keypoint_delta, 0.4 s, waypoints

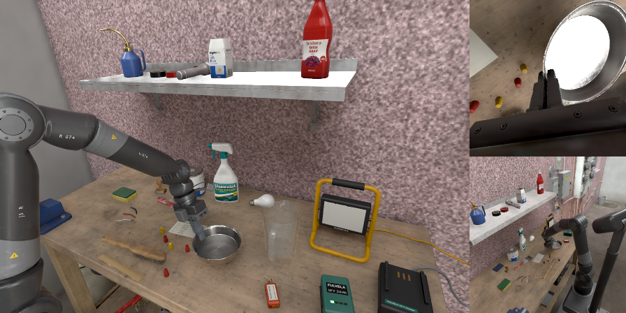R -141 560 642, 26 95 -20, 75 -33 -57, 2. Camera 635, -2 41 91, 100 5 0

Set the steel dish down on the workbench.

R483522461503499496496502501
